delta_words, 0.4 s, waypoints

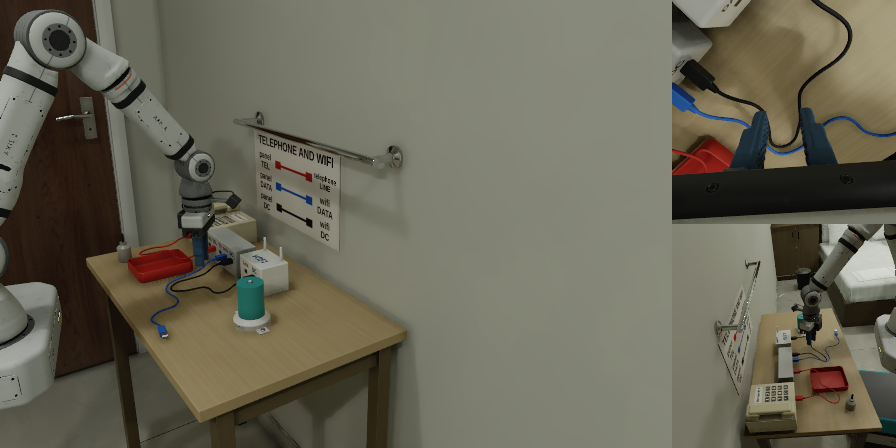R -313 512 1206, 0 100 0, -4 0 -100, 28. Base. Camera 598, 0 33 94, 100 -1 0

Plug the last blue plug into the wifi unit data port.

R left 18 near 83 cw 33 B500500500
